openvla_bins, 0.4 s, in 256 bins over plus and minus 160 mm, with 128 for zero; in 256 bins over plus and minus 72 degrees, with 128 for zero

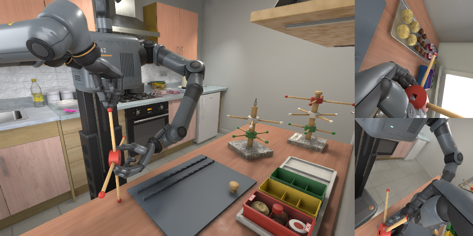R -205 -44 527, 1 95 31, 41 -28 87, 0, tips 17 44 124, 24 56 125, 6 50 124, -13 41 63. L -194 133 585, -89 -14 -43, -9 -88 46, 46, tips 17 -14 123, 26 -76 124, 6 -77 125, -14 -43 56. Base. Camera 474, 0 -95 -30

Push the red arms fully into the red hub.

128 135 130 128 128 128 0 128 128 128 128 128 128 128 128 128 128 128 128 128 130 129 128 128 128 82 128 128 128 128 128 129 128 128 128 128 128 128 128 128 128
